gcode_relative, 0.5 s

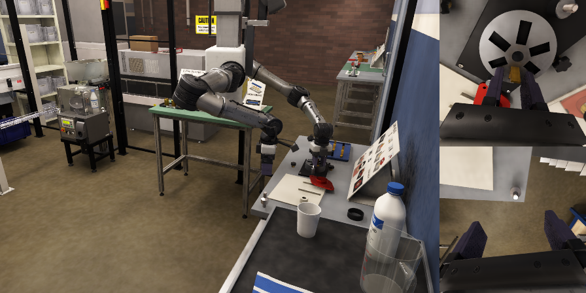R 246 -493 187, 0 0 -100, 0 -100 0, 94. L 490 -135 57, 0 0 -100, 96 28 0, 30. Camera 276 -1651 746, -17 91 -39, 98 19 1

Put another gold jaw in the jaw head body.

T2 G91 G1 X27.3 Y30.8 Z63.6 A-0.2 B0.1 C-6.6 S30.1
